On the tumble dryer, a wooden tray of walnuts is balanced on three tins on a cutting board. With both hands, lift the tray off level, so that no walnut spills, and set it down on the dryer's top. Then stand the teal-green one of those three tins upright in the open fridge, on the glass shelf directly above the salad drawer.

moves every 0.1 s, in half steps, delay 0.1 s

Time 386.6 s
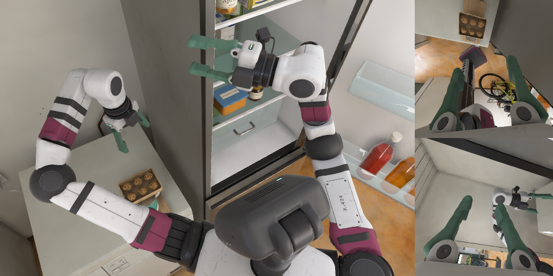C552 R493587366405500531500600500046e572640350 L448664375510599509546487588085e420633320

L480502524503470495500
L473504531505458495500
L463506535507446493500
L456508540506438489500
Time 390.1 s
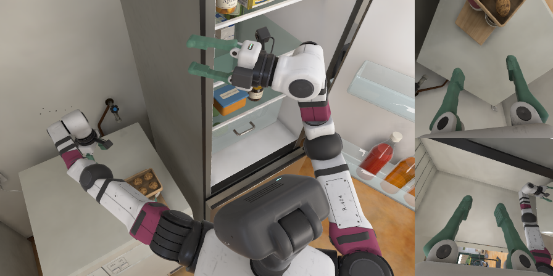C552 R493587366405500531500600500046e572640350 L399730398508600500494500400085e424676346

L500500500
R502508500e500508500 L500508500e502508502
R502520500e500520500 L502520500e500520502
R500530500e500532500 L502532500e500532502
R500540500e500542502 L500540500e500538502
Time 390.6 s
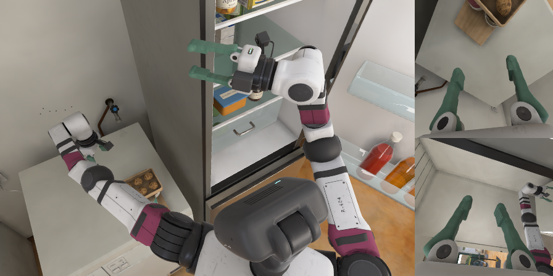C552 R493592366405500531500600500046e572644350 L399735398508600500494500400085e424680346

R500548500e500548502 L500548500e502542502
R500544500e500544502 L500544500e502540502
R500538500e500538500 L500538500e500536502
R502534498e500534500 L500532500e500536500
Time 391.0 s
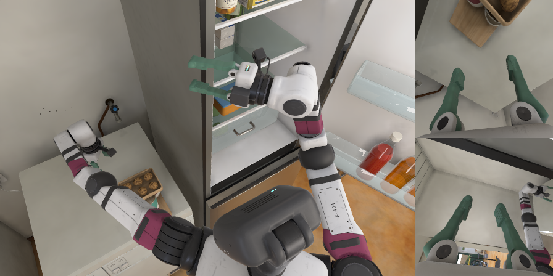C552 R492601366405500531500600500046e572654350 L399744398508600500494500400085e424689346

R502536498e500536500 L502534498e500538500
R502534500e500536500 L502534498e500536500
R500534500e500534500 L500534500e500534502
R500534500e500534500 L500534502e500534502
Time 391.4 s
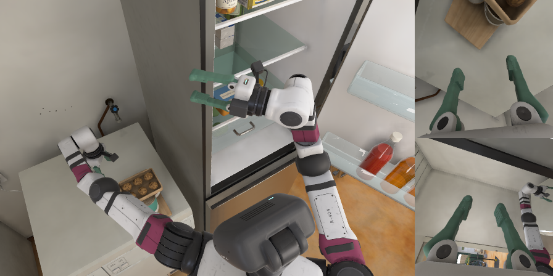C552 R493609366405500531500600500046e572662350 L399752398508600500494500400085e424697346

R500534500e500534500 L500534500e500534502
R502532500e500534500 L500532500e500534500
R502534498e500536500 L500534500e500536500
R502534498e500536500 L502534498e500536500
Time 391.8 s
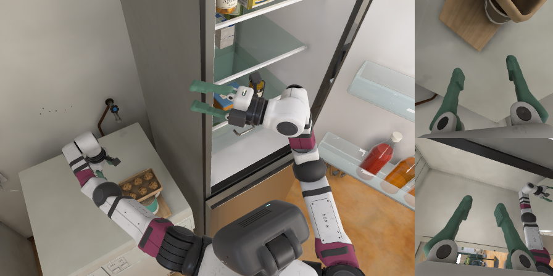C552 R493617366405500531500600500046e572670350 L399761398508600500494500400085e424705346

R500534500e500534500 L502534498e500534500
R500532500e500534500 L500532500e500532502
R500534500e500534500 L500532500e500534502
R500534500e500536500 L500534500e500536502
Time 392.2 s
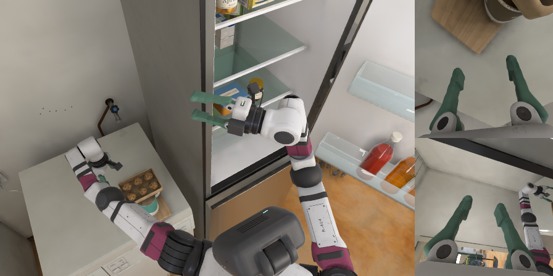C552 R493625366405500531500600500046e572677350 L399768398508600500494500400085e424712346

R500528500e500530498 L500530500e500534500
R502518498e501518496 L500518500e500526500
hold
hold
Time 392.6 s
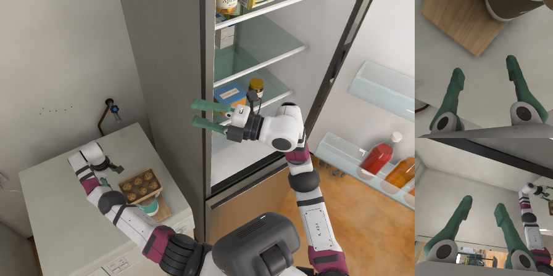C552 R493628366405500531500600500046e572681350 L399772398508600500494500400085e424718346

L502500498
R500502500
hold
L500502502
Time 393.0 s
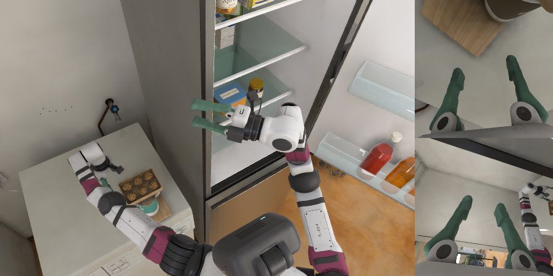C552 R493628366405500531500600500046e572681350 L399772398508600500494500400085e424718346

L504512499
L508524499
L512538498498500500500
L516548497
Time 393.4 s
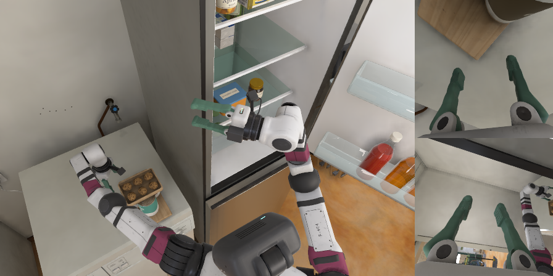C552 R493628366405500531500600500046e572682350 L401778398507600499494499400085e424721346

L522546498
L524536498
L526520498
L528508497
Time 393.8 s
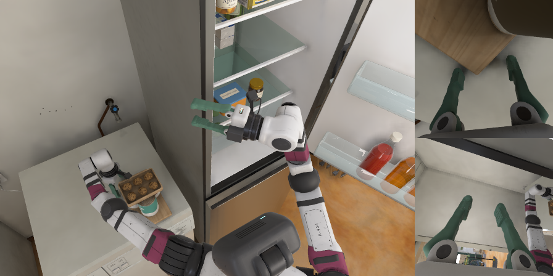C552 R493628366405500531500600500046e572682350 L406785398507600499494499400085e424727343

L532502495
L536500494
L541498491
L545498488
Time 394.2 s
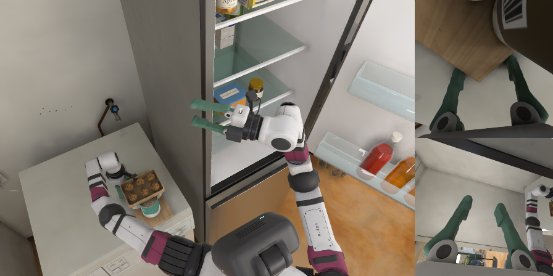C552 R492629366405500531500600500046e572682350 L413785397507600499494500400085e422729339

L545498488
L543498489
L543498491
L541498491
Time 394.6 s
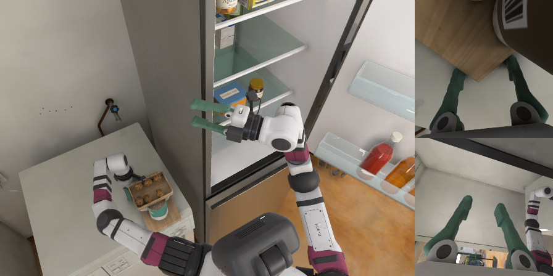C552 R492629366405500531500600500046e572682350 L423785394507600499494500400085e421731335

L541498491
L543498491
L543498491
L543498491
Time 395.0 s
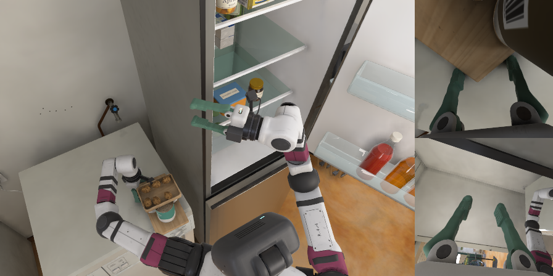C552 R492629366405500531500600500046e572682350 L431785392507600499494500400085e421733334

L541498491
L537498492
L534498494
L530498495
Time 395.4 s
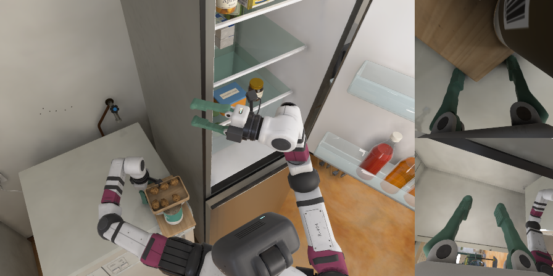C552 R492629366405500531500600500046e572682350 L439785391507600499494500400085e421735334

L522498496
L514498498
L504496499
L494492499
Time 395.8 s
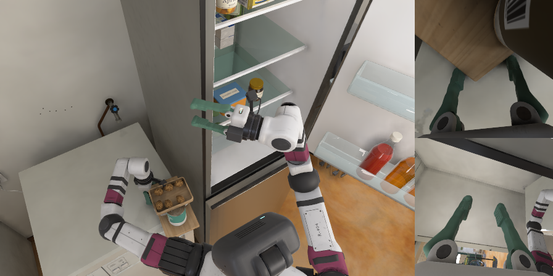C552 R492629366405500531500600500046e572682350 L441785390507600499494499400085e422736334

L478476502
L468460501
L468446501
L474444502
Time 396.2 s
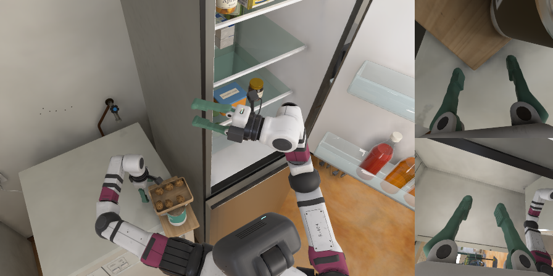C552 R493628366405500531500600500046e572682350 L434775391508600499494500400085e419729333

L484456503
L492472499
L496486501
hold
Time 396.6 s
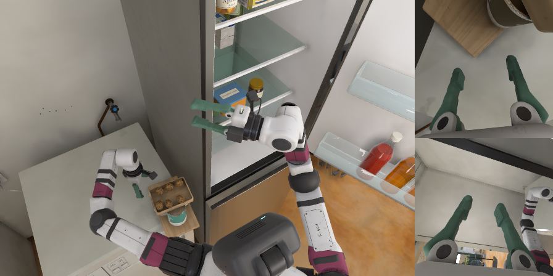C552 R493628366405500531500600500046e572682350 L433770391507600499494499400085e418724334

hold
hold
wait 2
R504500499
R504500499
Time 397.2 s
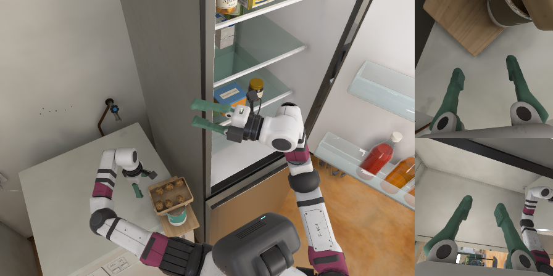C552 R493628366405500531500600500046e572682350 L433770391507600499494499400085e418724334

L500500498
hold
hold
L500498500500500500461
L502492502502504500500
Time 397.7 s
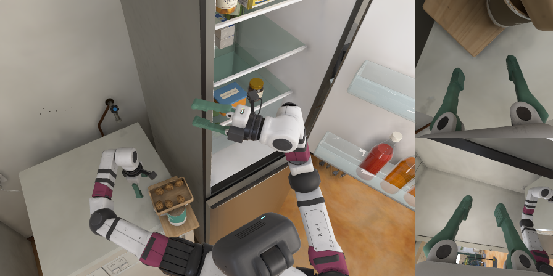C552 R493629366405500531500600500046e572682350 L432770391508600499494499400085e418724334

R502498498 L503482506504512501500
L505466507507520503500
L508452509509528503500
R501498496 L510446509509534503500
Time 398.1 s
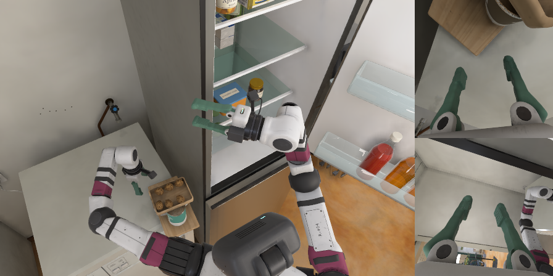C552 R493628366405500531500600500046e572681350 L434763392506600503479504402062e417720334

L510444509511536504500
R500498498 L509444507511534504500
R500498498500498500500 L509444507509534505500
L509444507509536507500
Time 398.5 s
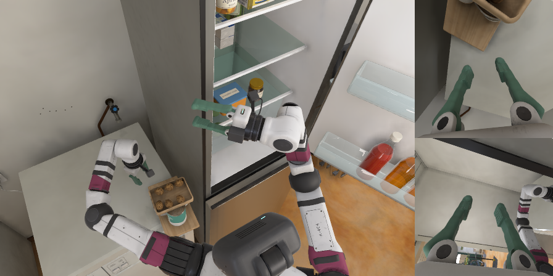C552 R493628365405500531500600500046e572681350 L435752394504600508457510410046e417713335

L509444507511534506500
R502498498 L511444502511534506500
L510442500512534508500
L510442500512534508500
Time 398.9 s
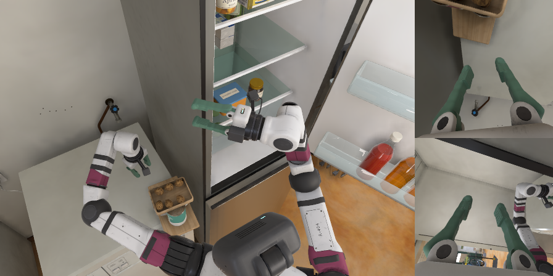C552 R493628365405500531500600500046e572681350 L438738395502599517431514429046e416705334

L510444500512534508500
R500498498 L510444500512532510500
L510446498512532510500
L510446496512532510500
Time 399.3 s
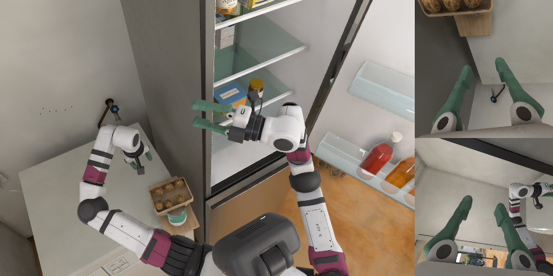C552 R493627365405500531500600500046e572681350 L440725395500597526414513450046e417698333

R502498498 L510450496510528511500
L508462497508520509500
L504478497505514505500
L502490500
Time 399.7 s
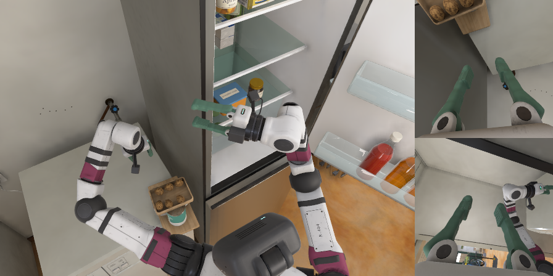C552 R493627365405500531500600500046e572680349 L441717394499595532407510465046e417694332

hold
L500500500
hold
hold
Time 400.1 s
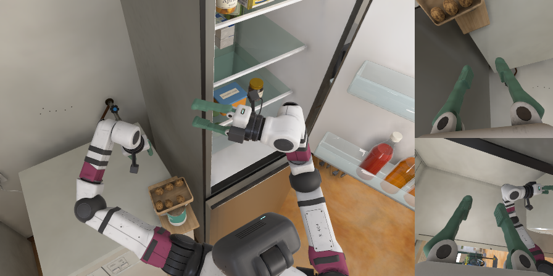C552 R493627365405500531500600500046e572680349 L441716394499595532406510467046e417694332

L502492500502504502500
L505476503509512505500
L509452505516524510500
L514426502523536514500
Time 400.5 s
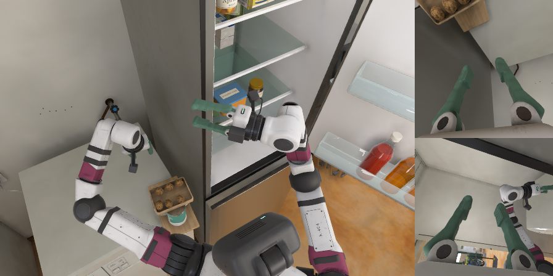C552 R493627365405500531500600500046e572680349 L442710395499592538403508477046e417691331

L520404499532546519500
L523384492539552528500e503458471
L525368480543558537500e506464473
L525360467548560545500e503458457
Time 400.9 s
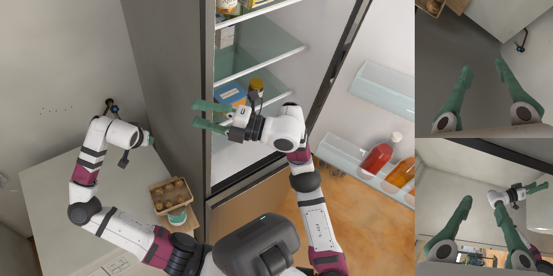C552 R493627365405500531500600500046e572680349 L448682392501575566404482521046e418682325

L525356453551558552500e503458445
L524356435555556560500e502466439
L523364421555550564500e501476435
L519376410554542566500e501486433
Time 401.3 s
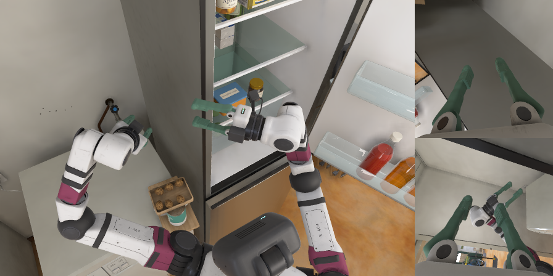C552 R493627365405500530500600500046e572680349 L453651376504543590438431536046e419674311

L516392404551532564500e501494435
L512410405549524561500
L509428411542516556500
L507444422537510549500
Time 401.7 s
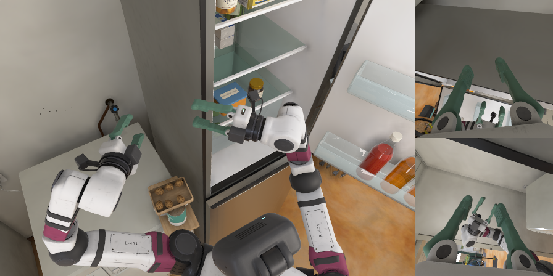C552 R493627365405500530500600500046e572680349 L455633355506513599481403514046e419674296

L505460434529506538500
L502472451521504527500
L501484471513502516500
L500494490505500507500
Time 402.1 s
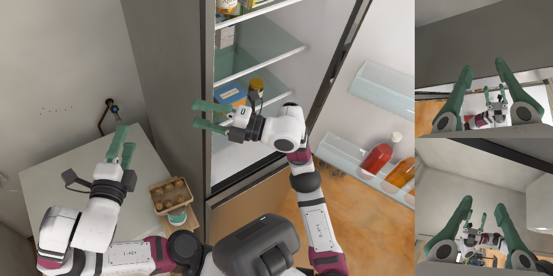C552 R493627364405500530500600500046e572680349 L455627346508501600499400501046e419677290

hold
hold
hold
hold
R500504498 L500504500
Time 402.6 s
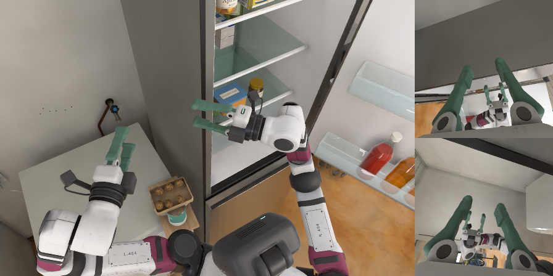C552 R493627365405500531500600500046e572680349 L455627346507500600500400500046e419677290

R500512498e500514500 L500512500e497512507
R500520500e500522500 L502520500e500522500
R500528500e500530500 L500528502e500532498
R500536500e500538500 L500538500e499538504
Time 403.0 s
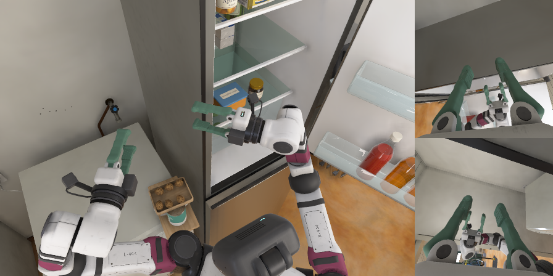C552 R493632365405500531500600500046e572685350 L455632346508500600500400500046e419681291

R500544500e500546502 L500546500e494544515
R500544500e500546502 L500544500e496542513
R500540500e500540500 L500538500e498538502
R500536500e500538500 L500536500500500500500e500538500
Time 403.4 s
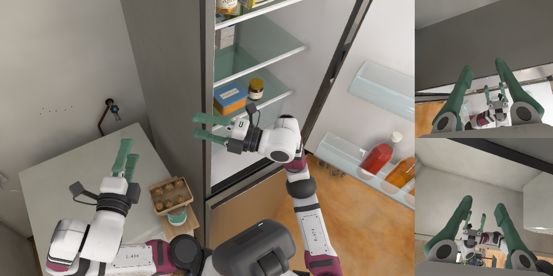C552 R493641365405500531500600500046e572695350 L455641346508500600500400500046e418690293

R502536498e500538500 L502536500e500540500
R502538498e500540500 L502538500e500540502
R500538500e500540500 L500538500e500538500
R500536502e500538500 L500536500e501538496
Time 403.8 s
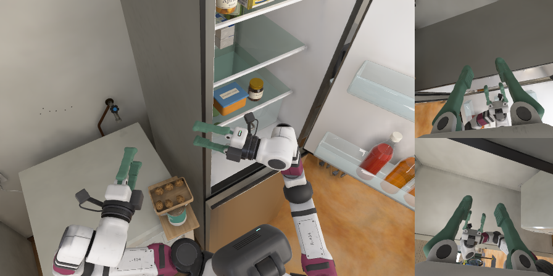C552 R493650364405500531500600500046e572703350 L456650346508500600500400500046e418699293

R500538500e500540500 L500538500e500538500
R500538500e500540500 L500538498e498538502
R500536500e500538500 L500536500e500538500
R500536500e500538500 L500536500e502538498
